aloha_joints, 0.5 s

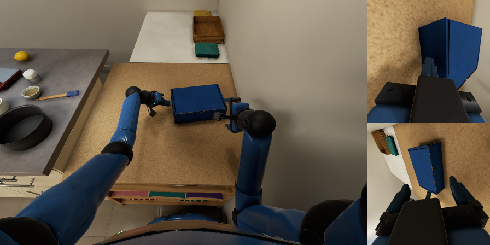R joints 1 5 144 4 -102 87, 505 -204 243, 73 7 -68, -68 -6 -73, 94. L joints -1 40 52 42 -70 -9, 733 58 61, 34 -64 -69, -19 -76 62, 0. Torso joints 636. Base. Head -3 54. Camera 103 -4 752, 58 -3 -81, -5 -100 0
[-0.025, 0.691, 0.905, 0.738, -1.229, -0.161, 0.00, 0.012, 0.084, 2.518, 0.076, -1.780, 1.519, 1.00, 0.636, 0.000, 0.000, 0.000, -0.049, 0.950]

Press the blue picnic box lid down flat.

[-0.047, 0.688, 0.912, 0.731, -1.218, -0.140, 0.00, 0.012, 0.084, 2.517, 0.076, -1.780, 1.519, 1.00, 0.636, 0.000, 0.000, 0.000, -0.049, 0.950]
